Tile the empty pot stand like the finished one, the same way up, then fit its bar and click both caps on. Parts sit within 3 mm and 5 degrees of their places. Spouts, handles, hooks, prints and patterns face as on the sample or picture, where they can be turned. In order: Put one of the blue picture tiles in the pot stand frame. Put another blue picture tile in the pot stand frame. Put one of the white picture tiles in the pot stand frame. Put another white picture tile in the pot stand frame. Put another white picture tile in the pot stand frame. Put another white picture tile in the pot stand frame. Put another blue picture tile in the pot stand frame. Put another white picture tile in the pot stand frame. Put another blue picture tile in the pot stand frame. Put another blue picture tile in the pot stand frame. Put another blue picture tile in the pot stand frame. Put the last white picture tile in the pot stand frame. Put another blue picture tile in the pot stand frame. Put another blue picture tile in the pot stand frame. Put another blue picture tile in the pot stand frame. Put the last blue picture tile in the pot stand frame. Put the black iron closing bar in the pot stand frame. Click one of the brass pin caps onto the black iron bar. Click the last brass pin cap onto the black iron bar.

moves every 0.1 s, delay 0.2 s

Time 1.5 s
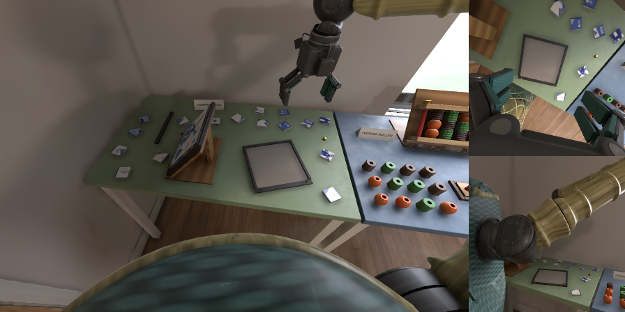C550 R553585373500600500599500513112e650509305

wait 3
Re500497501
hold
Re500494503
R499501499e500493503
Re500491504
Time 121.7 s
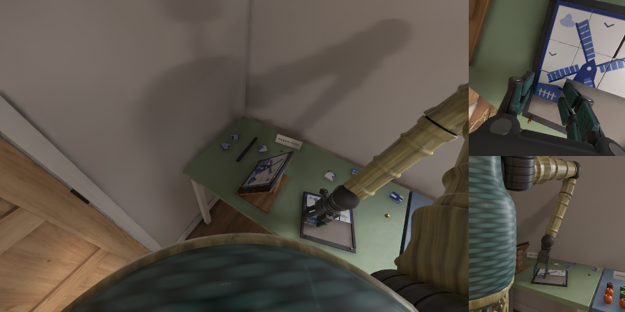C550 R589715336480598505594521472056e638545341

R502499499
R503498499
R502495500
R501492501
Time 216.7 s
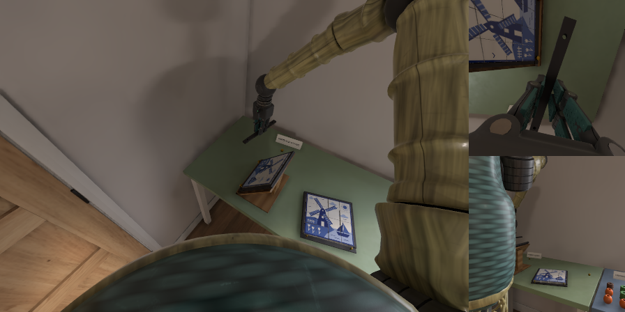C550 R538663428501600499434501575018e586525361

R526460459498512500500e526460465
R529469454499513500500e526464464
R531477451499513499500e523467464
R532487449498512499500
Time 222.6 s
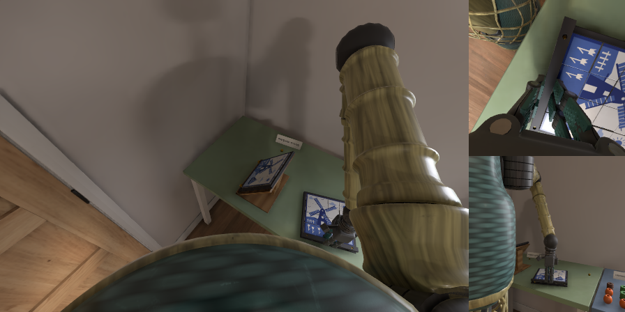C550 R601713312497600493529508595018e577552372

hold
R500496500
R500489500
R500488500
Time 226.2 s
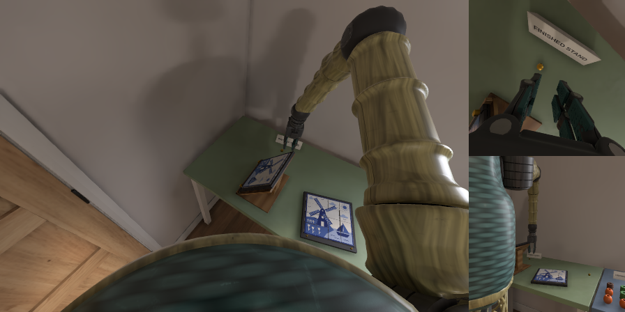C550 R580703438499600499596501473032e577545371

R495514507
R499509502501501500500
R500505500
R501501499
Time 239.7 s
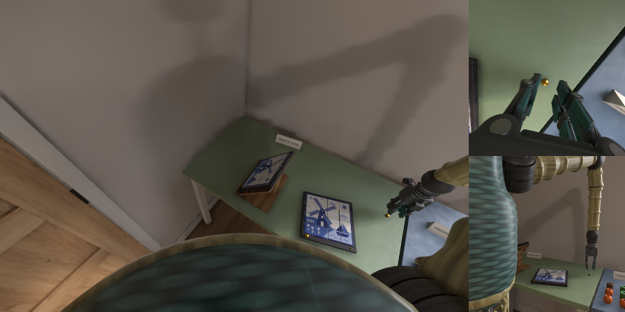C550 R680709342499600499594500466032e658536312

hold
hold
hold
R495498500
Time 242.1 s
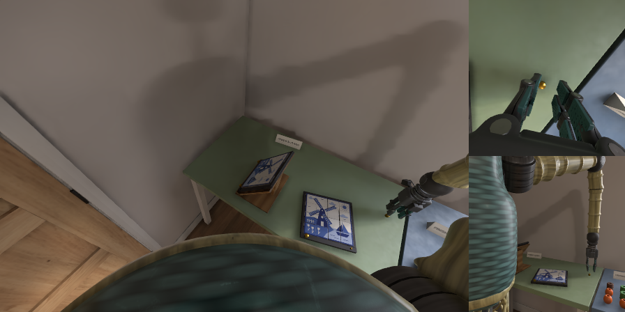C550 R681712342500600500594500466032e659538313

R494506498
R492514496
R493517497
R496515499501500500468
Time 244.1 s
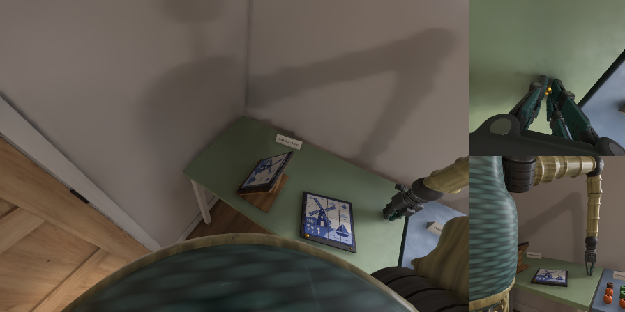C550 R678719341500600500594500466011e659544316

R497483498
R492474496
R482468491499500499500
R472467485
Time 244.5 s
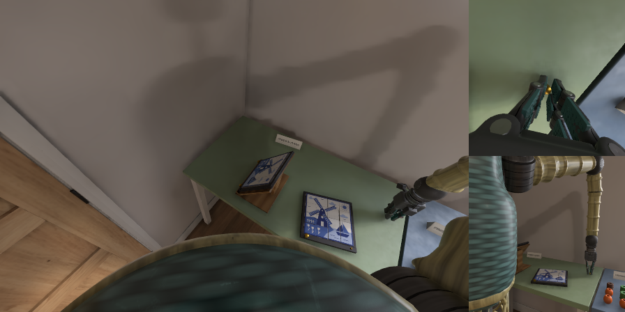C550 R677714340500600500594500466011e658537314

R460473479
R450480473
R444489469
R441496468
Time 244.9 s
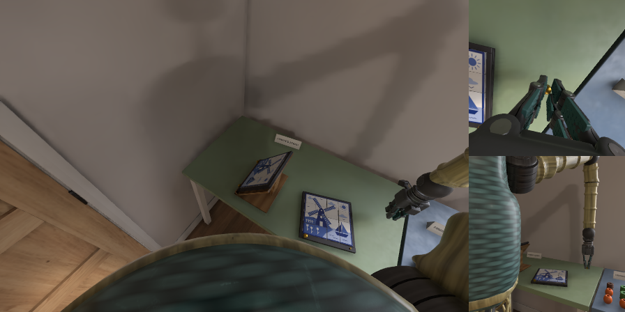C550 R665703334500600500594500466011e647525317

R441502469
R445506470
R453512473
R463516478e492526522
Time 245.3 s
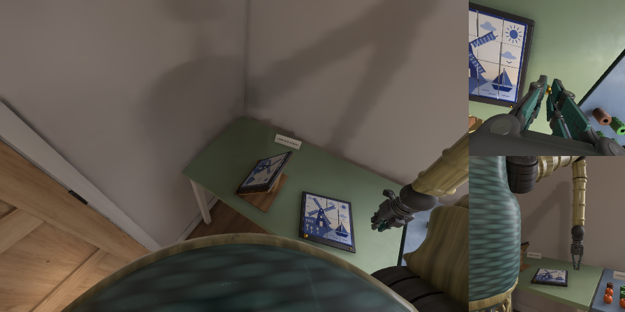C550 R639700320501600500594499465011e632522334

R477519485e495525518
R487518490e498522512
R493512495e501515506
R495505498e501508503
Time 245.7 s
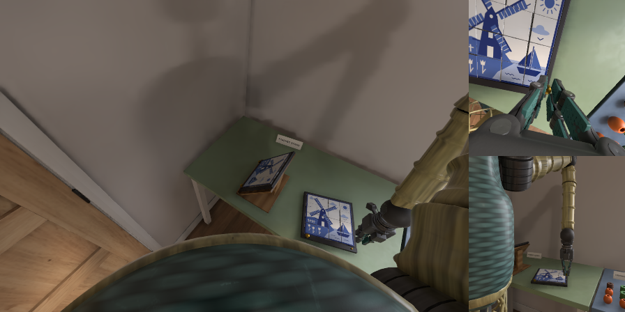C550 R627706312501600500594499465011e631533343

R496501500e501504501
R497499500500499500500e500502500
Re502501498
hold
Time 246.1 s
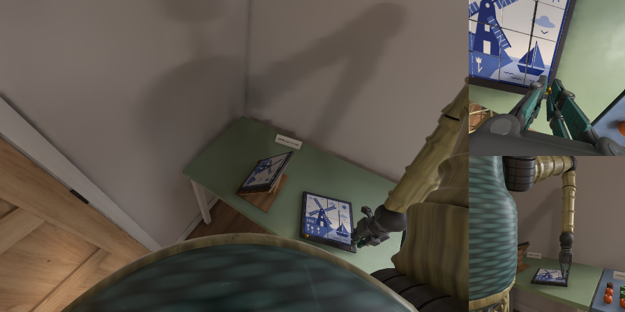C550 R625709311500600500594499465011e630535344

R503501499
hold
hold
hold
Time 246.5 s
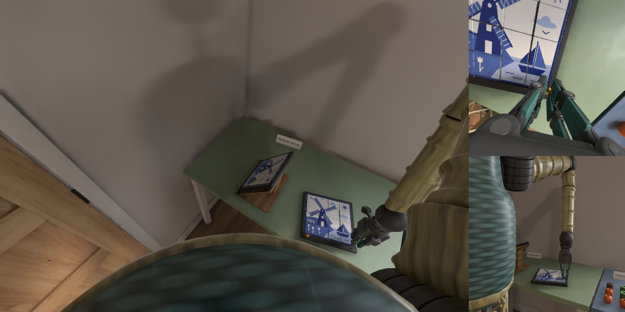C550 R625709311500600500594500466011e631535344

R498499500
hold
hold
hold
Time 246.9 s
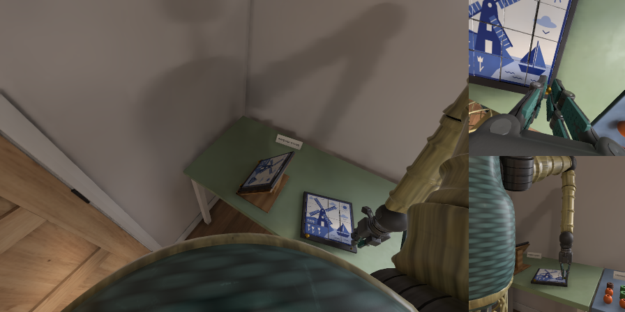C550 R626709311500600500594500466011e632535344

hold
hold
hold
R500499499
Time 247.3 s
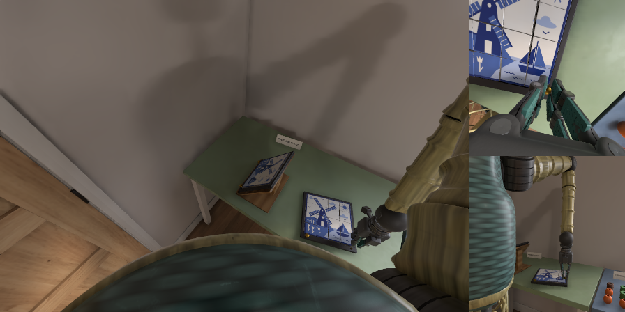C550 R625709311500600500594500466011e631535344

hold
hold
R499499500
hold
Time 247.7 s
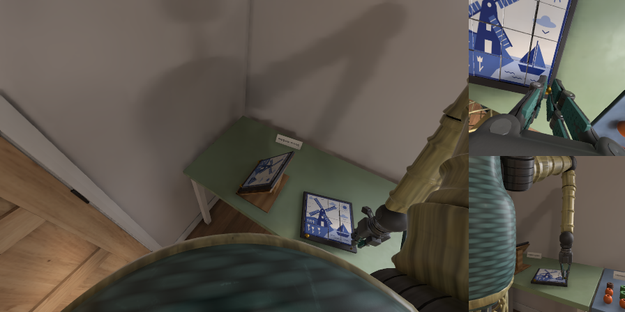C550 R625709311500600500594500466011e631535343

R497500496
R493502489
R491503486
R492503486
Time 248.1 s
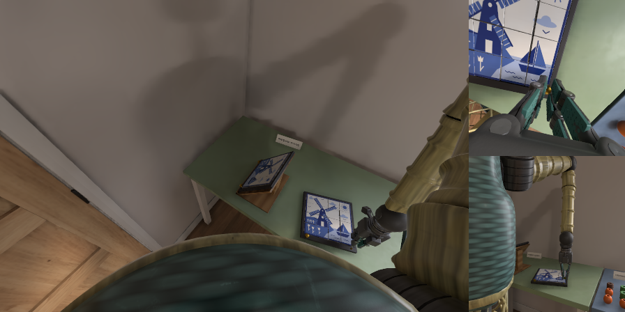C550 R625709310500600500594500466011e631536344

R494503490
R497504496
R499504499
R501502499
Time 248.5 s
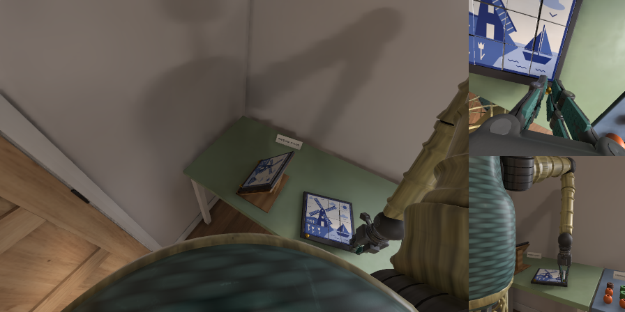C550 R622710305500600500594500466011e631540346

R501501500
R499500502
R498500502
R497501500
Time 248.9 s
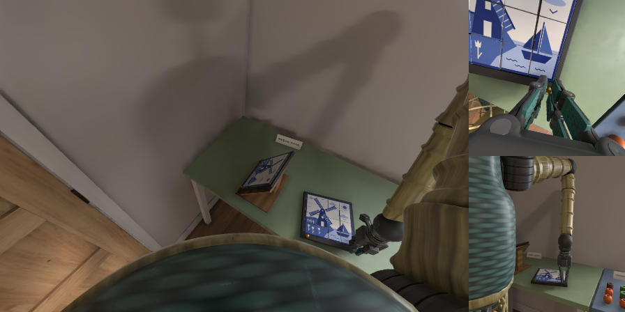C550 R622711305500600500594500466011e632540346

R498501498
R500500497
hold
R501501499
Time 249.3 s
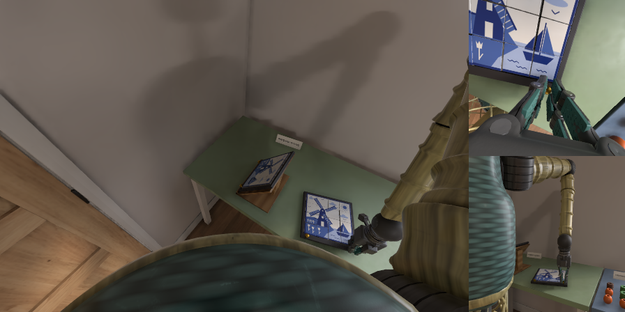C550 R621712305500600500594500466011e631541346

R501502500
R500503500
hold
hold
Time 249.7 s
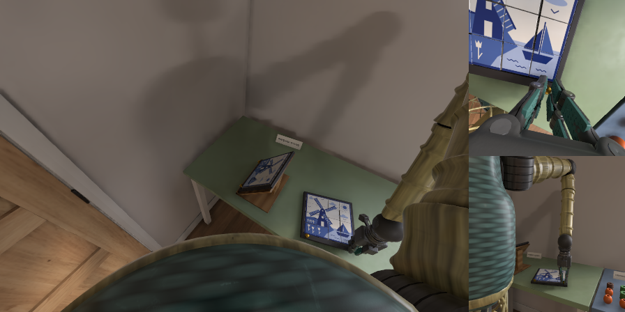C550 R622712305500600500594500466011e632541346

R500498499
R500494499
hold
R499500500
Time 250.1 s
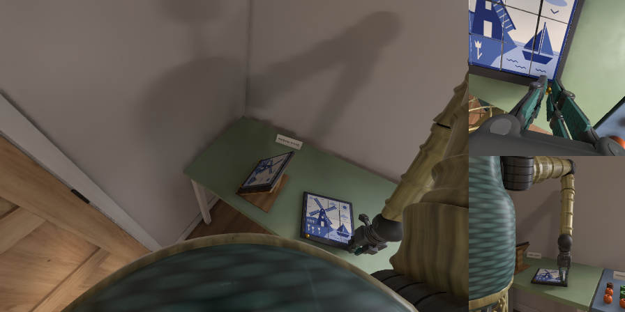C550 R622711305500600500594500466011e631541346

R500502500
R502501500
R501500501
R499500502
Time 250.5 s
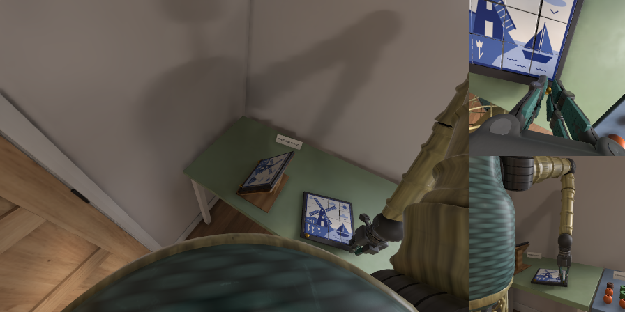C550 R622711305500600499594500466011e632540345

R497500502
R496500501
R497500498
R499500497
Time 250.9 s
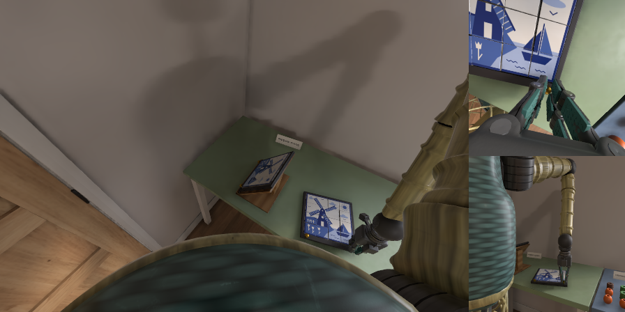C550 R622711305500600500594500466011e631540346

R500500497
R501500498
R502500499
R502500501
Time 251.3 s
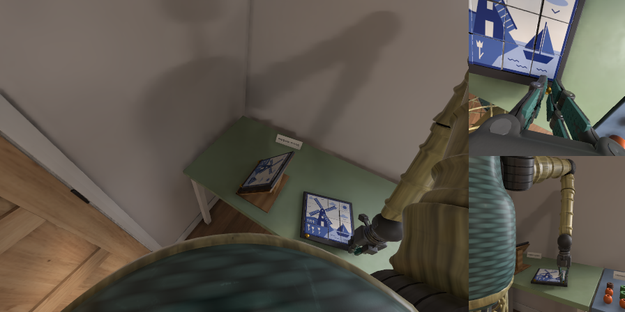C550 R621711305500600500594500466011e631541346

R501500502
R499501502
hold
R498500500
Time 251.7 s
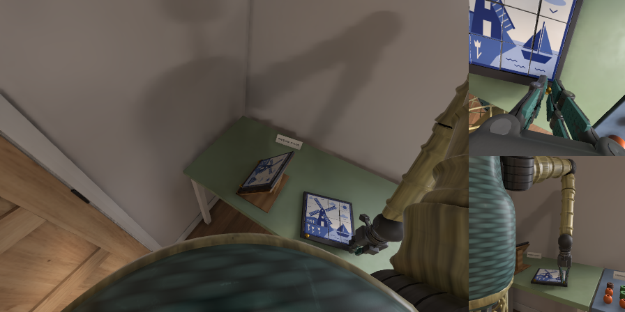C550 R622711305500600500594500466011e631541346

R498500499
hold
R499501499
R500502499
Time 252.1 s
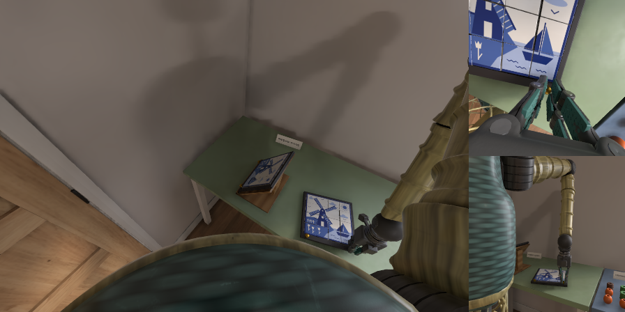C550 R622712305500600500594500466011e631541346

hold
hold
R500497499
R500493499
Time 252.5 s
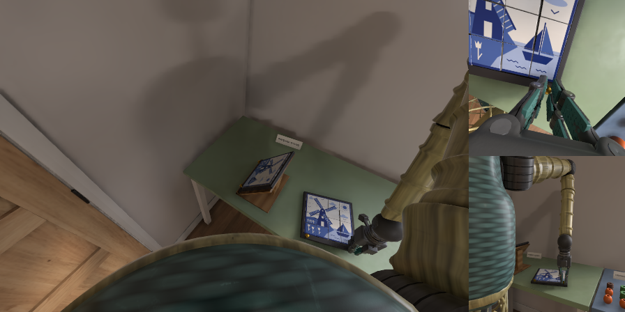C550 R622712305500600500594500466011e631541346

R500495500
R499501500
R501502499
R503501499
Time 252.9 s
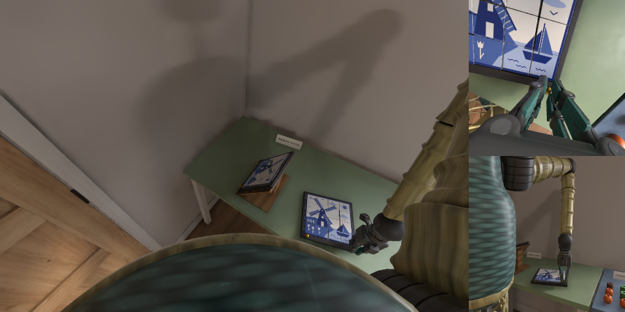C550 R622710305500600500594500466011e631540346

R502500501
R499500503
R497500503
R496500502
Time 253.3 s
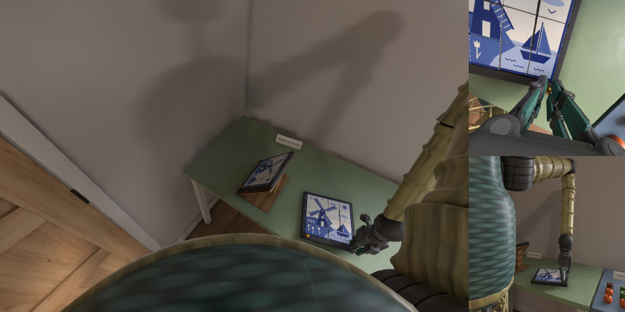C550 R622711305500600500594500466011e632540345

R496500499
R497500497
R498500496
R500499496
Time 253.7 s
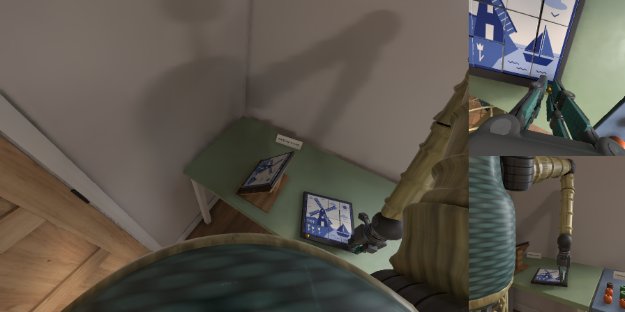C550 R621711306500600500594500466011e631540346

R502499497
R503500499
R502500501
R501500502
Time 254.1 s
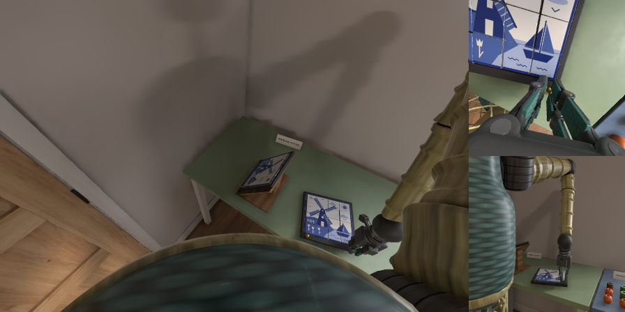C550 R622711304500600500594500466011e632541346

R500500502
R499500502
R498500502
R497500501
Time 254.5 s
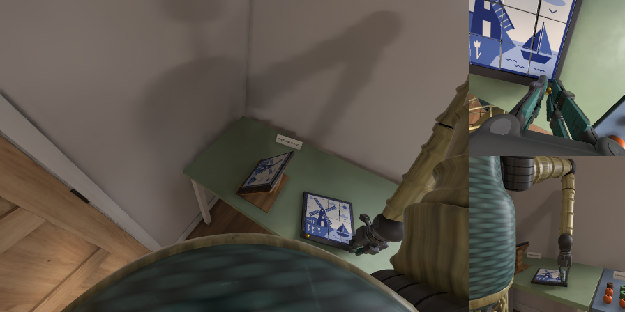C550 R622711305500600500594500466011e632541346

R497500500
R498500498
hold
R500500497
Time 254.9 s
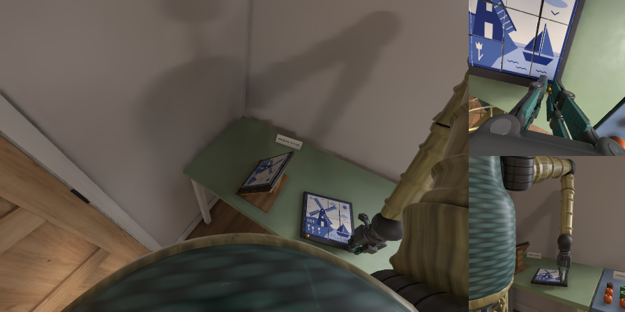C550 R621712305500600500594499466011e631541346

hold
R501500498
R501501499
R501501500
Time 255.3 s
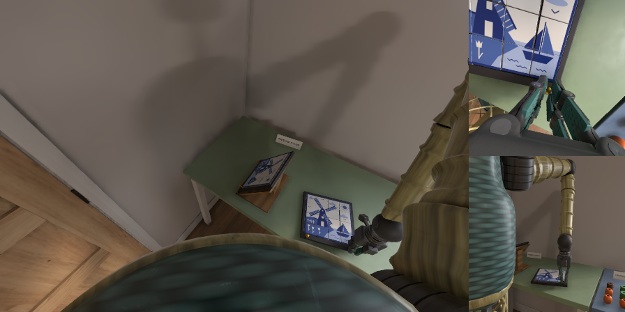C550 R621712305500600500594500466011e631541346

R501501501
hold
R500502500
R499502499
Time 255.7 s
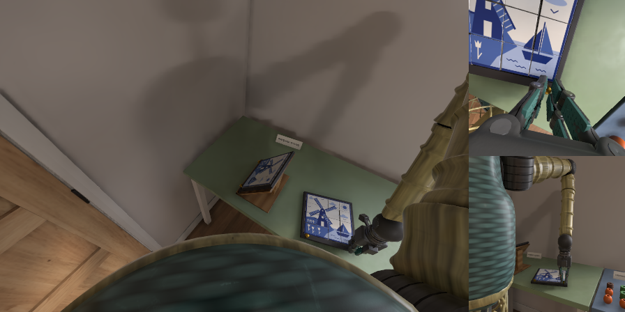C550 R622712305500600500594500466011e632541346

hold
hold
R499502500
hold
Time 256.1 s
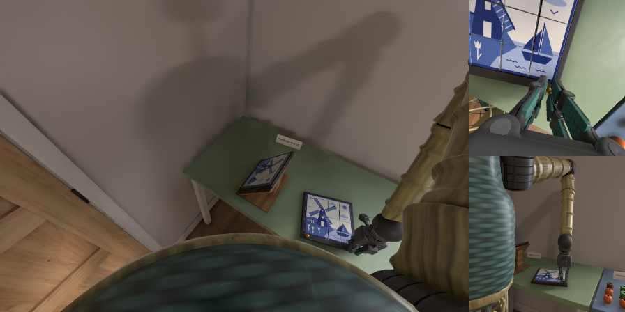C550 R622712305500600500594500466011e631541346

R498502500
hold
hold
R499503500
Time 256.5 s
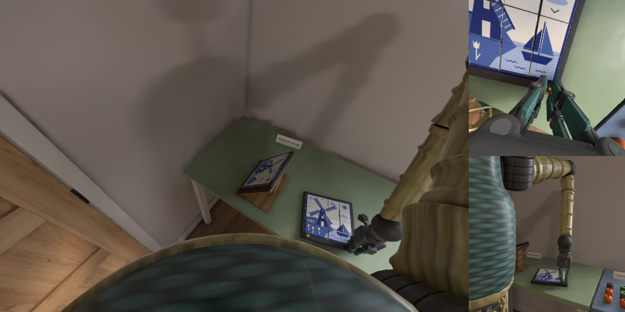C550 R622713305501600500594499466011e631542347

R499506500
R499505500
hold
hold
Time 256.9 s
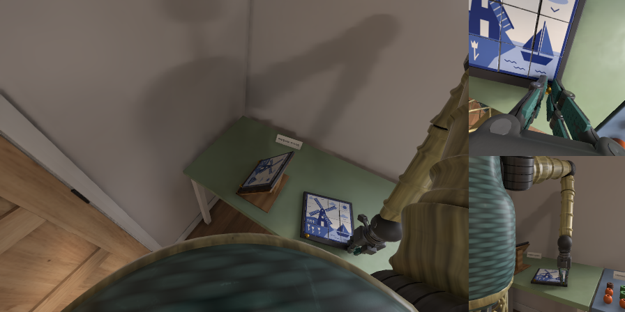C550 R622713305500600500594499466011e631543347

R499502500
R499499500500500500510
R499499500500500500507
hold
hold
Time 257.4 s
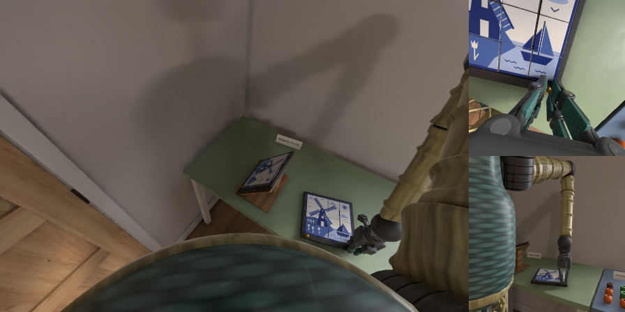C550 R622713305501600500594499466020e631543347

R499498500
R500493500
R500488500500500500514
R499483500
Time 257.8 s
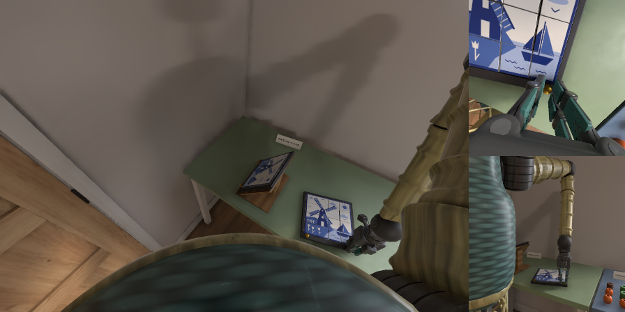C550 R621713305500600500594499466018e631541347

R499478499
R499469497
R498462494
R496460488
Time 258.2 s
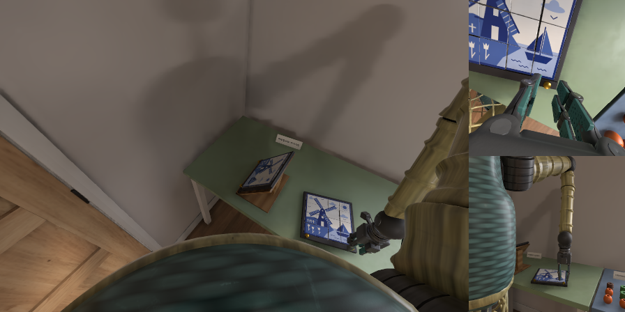C550 R621706305500600500594500466032e630535344

R495461482
R495467482
R497481489
hold
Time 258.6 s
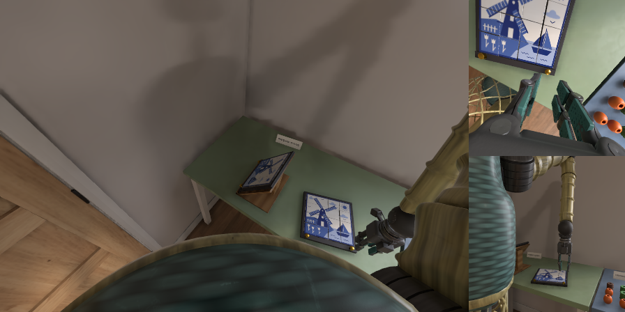C550 R620688300500600500594500466032e627514335

hold
hold
hold
R499499499
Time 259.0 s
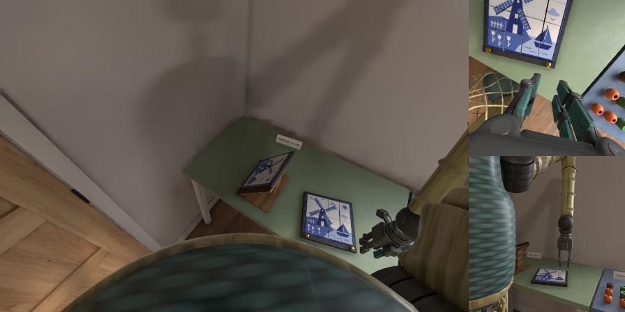C550 R619685298500600500594500466032e627512334

hold
hold
hold
hold
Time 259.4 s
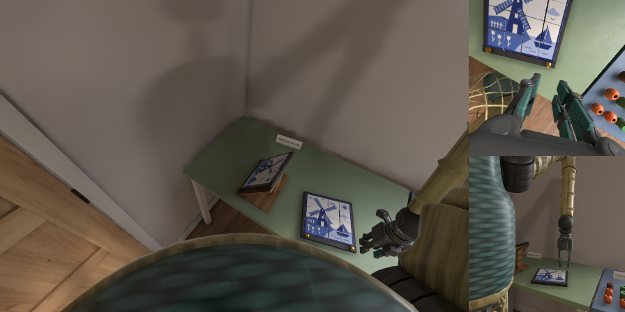C550 R619685298500600500594500466032e627512334

hold
hold
hold
hold
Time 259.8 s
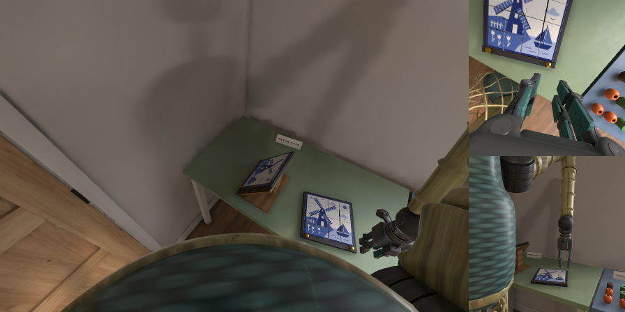C550 R619685298500600500594500466032e627512334

hold
hold
hold
hold
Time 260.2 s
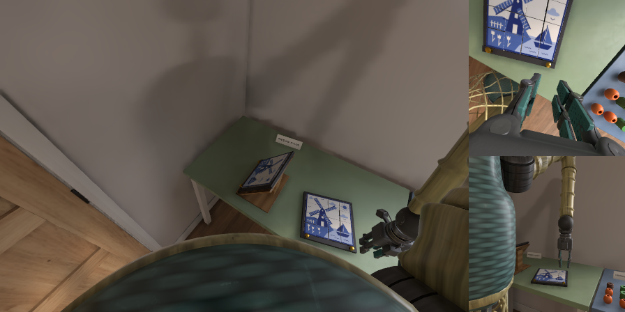C550 R619685298500600500594500466032e627512334

done
